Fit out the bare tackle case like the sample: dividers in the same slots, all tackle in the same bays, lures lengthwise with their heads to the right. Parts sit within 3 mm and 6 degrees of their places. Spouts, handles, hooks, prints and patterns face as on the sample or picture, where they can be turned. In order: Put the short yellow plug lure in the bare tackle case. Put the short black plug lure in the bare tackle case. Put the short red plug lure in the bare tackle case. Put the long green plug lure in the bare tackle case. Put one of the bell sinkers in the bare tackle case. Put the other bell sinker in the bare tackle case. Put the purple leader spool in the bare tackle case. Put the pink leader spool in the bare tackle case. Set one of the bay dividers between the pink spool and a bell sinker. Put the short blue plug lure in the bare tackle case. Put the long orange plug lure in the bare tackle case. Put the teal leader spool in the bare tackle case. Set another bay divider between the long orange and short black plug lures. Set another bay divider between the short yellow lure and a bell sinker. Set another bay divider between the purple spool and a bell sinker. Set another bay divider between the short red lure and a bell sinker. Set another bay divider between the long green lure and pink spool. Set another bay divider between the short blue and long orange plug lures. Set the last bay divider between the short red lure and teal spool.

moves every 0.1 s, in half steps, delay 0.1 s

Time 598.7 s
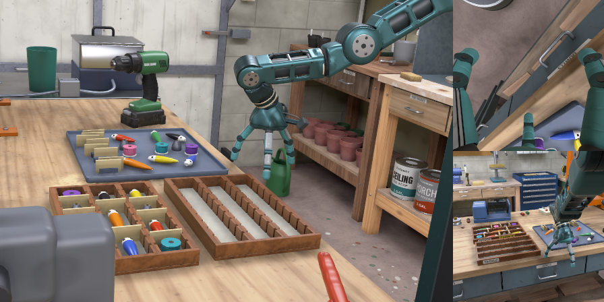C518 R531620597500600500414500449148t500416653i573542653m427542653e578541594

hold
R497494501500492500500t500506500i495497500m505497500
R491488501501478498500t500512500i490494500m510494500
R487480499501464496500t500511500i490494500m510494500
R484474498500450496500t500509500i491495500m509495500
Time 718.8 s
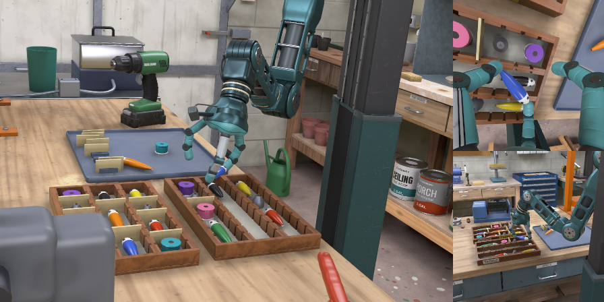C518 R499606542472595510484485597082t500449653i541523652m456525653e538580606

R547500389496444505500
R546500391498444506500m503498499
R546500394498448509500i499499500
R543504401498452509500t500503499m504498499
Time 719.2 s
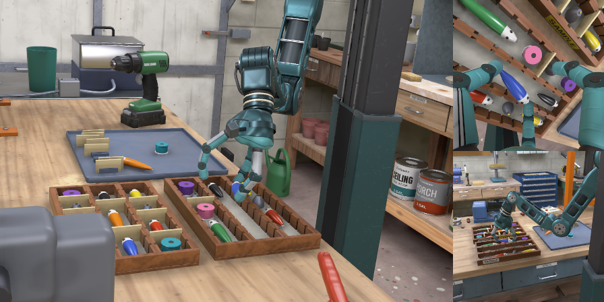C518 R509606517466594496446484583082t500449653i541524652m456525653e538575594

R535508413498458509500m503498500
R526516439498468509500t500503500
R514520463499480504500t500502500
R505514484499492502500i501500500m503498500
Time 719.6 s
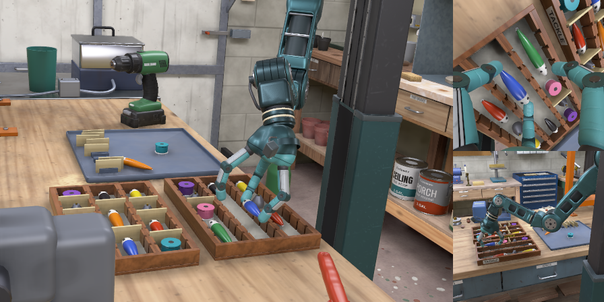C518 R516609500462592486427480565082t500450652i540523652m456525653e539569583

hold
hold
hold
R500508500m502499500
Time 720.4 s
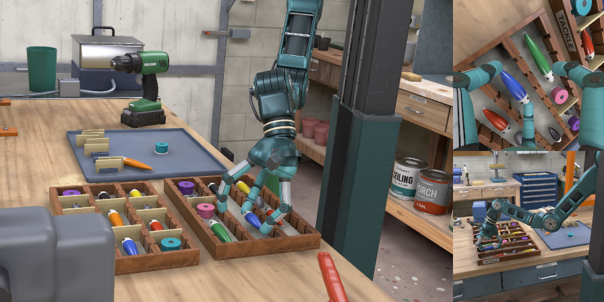C518 R516614499462591485426480564082t500449653i541523652m456525653e540569582

R500516500t500501500
R500510500m501500500
R500504500t500499500m499500500
Rt500499500i501501500m499501500
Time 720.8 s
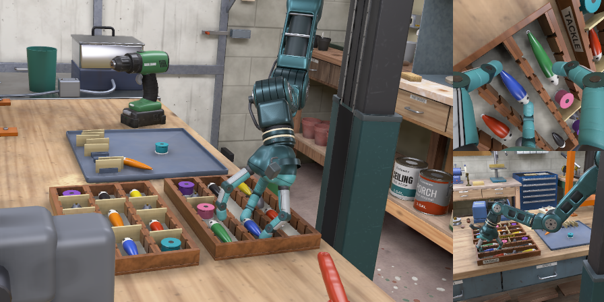C518 R516617499462591485426480564083t500449653i541523652m456526653e540569583

Rt500498500i502501500m498501500
Rt500497500i503502500m498501500
Rt500496500i504502500m496502500
Ri506503500m498501500
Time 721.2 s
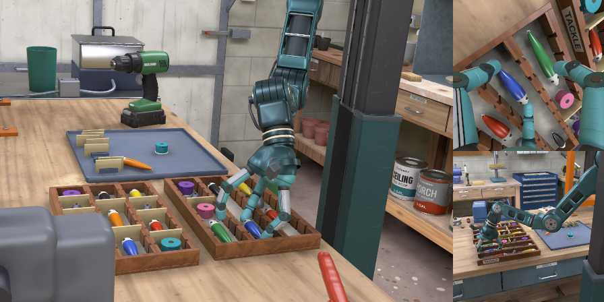C518 R517617499462591485426480564088t500446653i543525652m454527653e540569583

hold
R499498502498500499500
R498494503487498494500
R495488503475498490500
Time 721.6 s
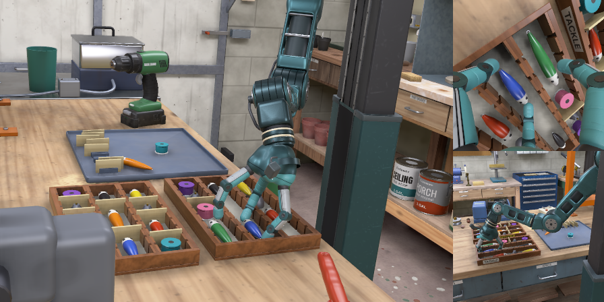C518 R516616499463591483425482564094t500444653i547527652m452528653e540569583

R496488505470500489500
R498488503473500489500
R502494494483500492500
R505498484492500497500
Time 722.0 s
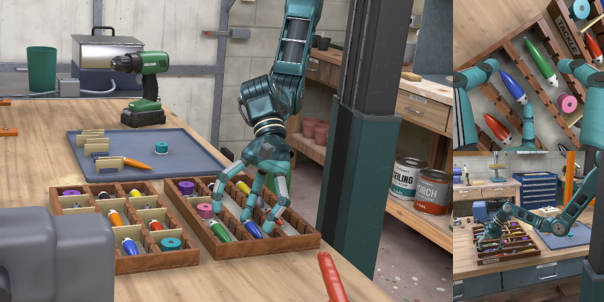C518 R516614499470589466424499565094t500444653i548527652m452528653e539575592

R509500479
R508500483
R505500491
hold
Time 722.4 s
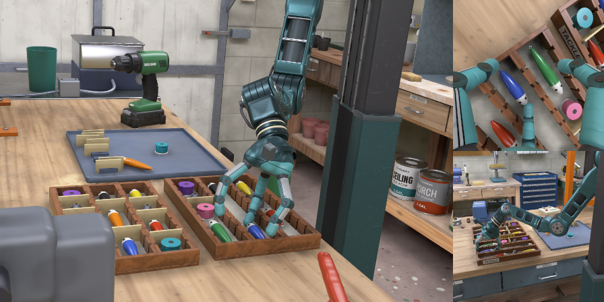C518 R518614495471588463424502565094t500444653i548527652m452528653e539574591

hold
hold
hold
R500480500
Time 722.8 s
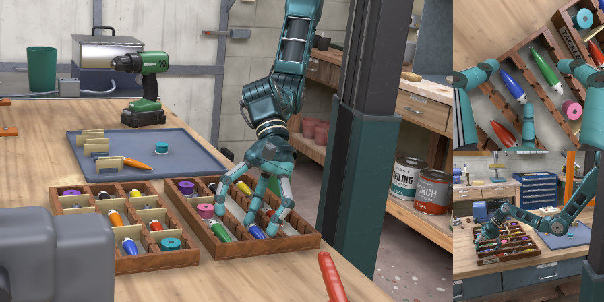C518 R518614495471588463424502565094t500444653i548527652m452528653e539574590

R499458502
R492450507498504499500
R484454518497508495500t500497500i503502500m497501500
R465466541495518491500t500492500i508504500m493504500
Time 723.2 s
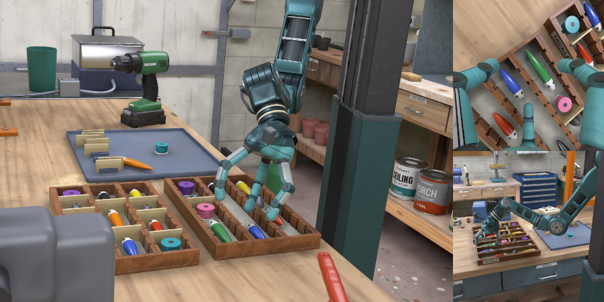C518 R517606496471588463425503566094t500444653i548527652m452528653e539573590

R446478562493528487500t500487500i512507500m488507500
R432488579491536483500t500485500i515508500m485508500
R423494587492540481500t500488500
R421500590492540481500
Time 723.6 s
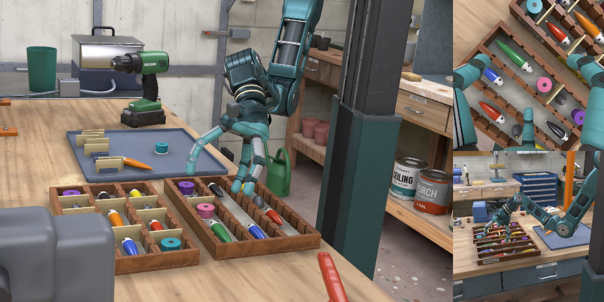C518 R504601511473589464443516581125t500429653i561536653m439535653e536577599

R421500590491540480500
R421500590492540481500
R422500589492542481500
R422502589492542481500
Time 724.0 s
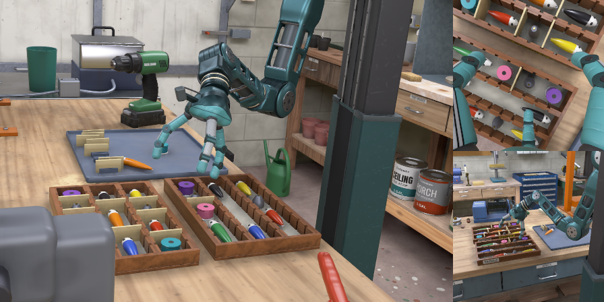C518 R487601531476591465473528592133t500425653i565537653m435537653e535581611

R422502589494542482500
R421500590494542482500
R421500590494542482500
R422504589495540483500
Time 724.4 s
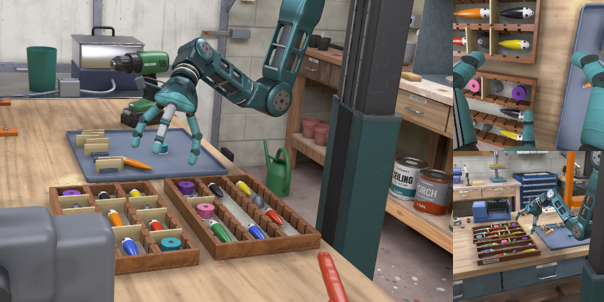C518 R472601548479592466504535593133t500425653i565537653m435537653e533582619

R422508586495540483500
R430514579495538483500
R441520568497532488500
R458528546498522493500
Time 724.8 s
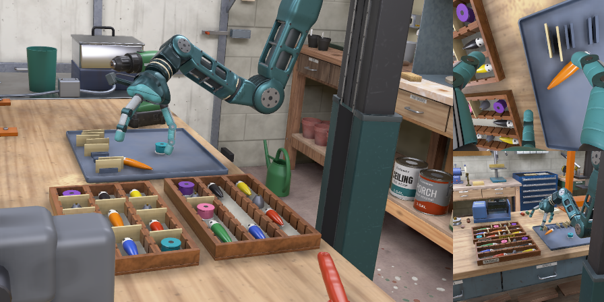C518 R453603569482593468539537584133t500425653i565537653m435537653e529582623

R477530525498514496500
R491520511
hold
R500500500502500501500
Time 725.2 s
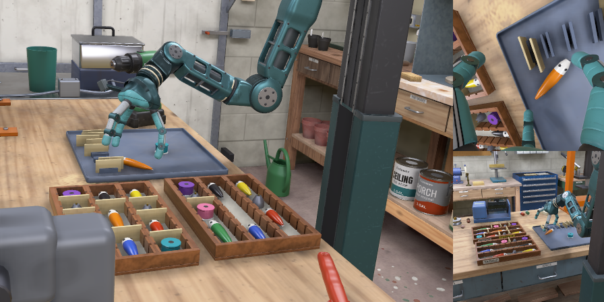C518 R449608574482593468548536580133t500425653i565537653m435537653e528582625

R500500500
R500502500
R500516500
R500528500
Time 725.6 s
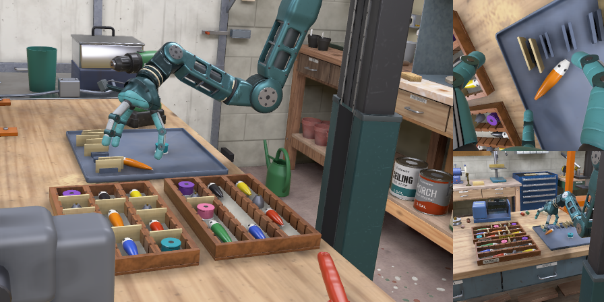C518 R449609574482593469548536580133t500425653i565537653m435537653e528582624

R500532500502500501500
R500532500t500505500i498499500m501499500
R500524500t500507500i496498500m503498500
R500514500i496498500
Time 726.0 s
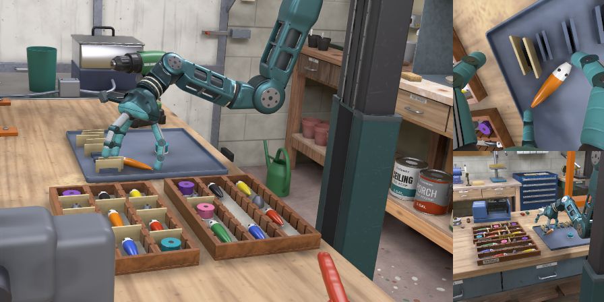C518 R449616574481593470548536580131t500427653i564537653m436537653e530582625

R500508500i496498500m503498500
Ri497498500m503498500
Rm503498500
Rt500499500i497498500
Rt500502500i493496501m506496501
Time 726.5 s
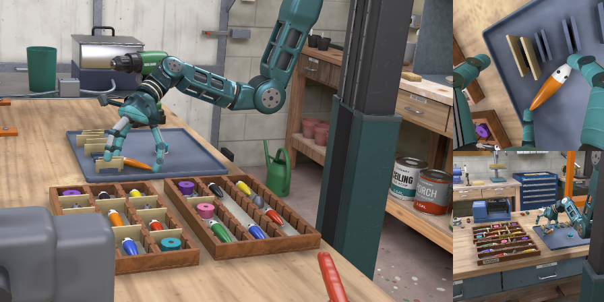C518 R449617574481593470548536580122t500432653i560535652m439535653e530582625

Rt500507501i488493502m511494502
R500498500i488493502m512493502
R500482500t500505501
R500464500
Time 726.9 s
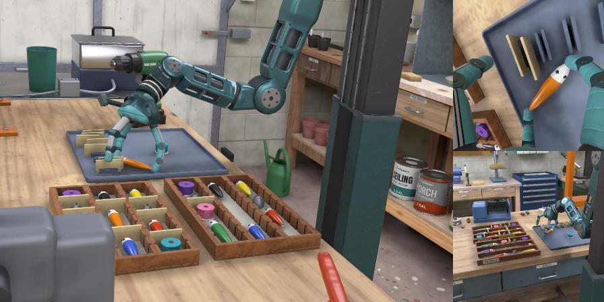C518 R449617574481593470548536580116t500437654i557533653m440535653e530582625

R501452498502494504500
R505450494505486509500i489494501
R510458487511474519500t500494498i501501499m501499499
R514472483515462527500
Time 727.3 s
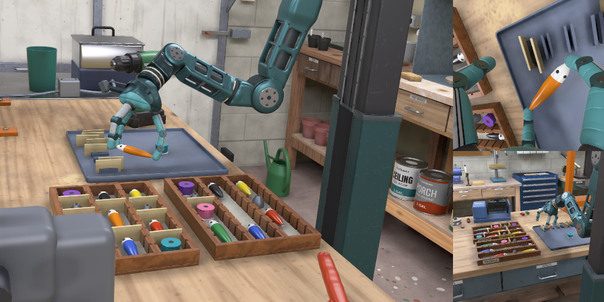C518 R449609574480593470544536582114t500439654i558533653m440534653e528582624

R518482481520450533500t500495499
R520486478523444539500m502499500
R521488476526444538500
R521490476527444540500m502499500
